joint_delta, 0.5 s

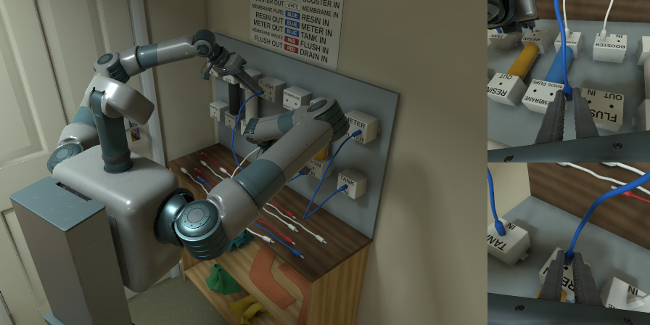R joints 111 16 -121 103 -113 86 -85, 710 -158 219, 53 -44 -72, 23 90 -37, 15. L joints 112 34 -87 94 -87 63 -124, 735 62 472, 53 -46 -71, 27 89 -37, 14. Torso joints 709. Base. Camera -459 -746 1042, 69 50 -52, 58 -81 -2

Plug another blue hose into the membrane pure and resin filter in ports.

R494501497465494482468485 L500500500499500500500486 B500500500
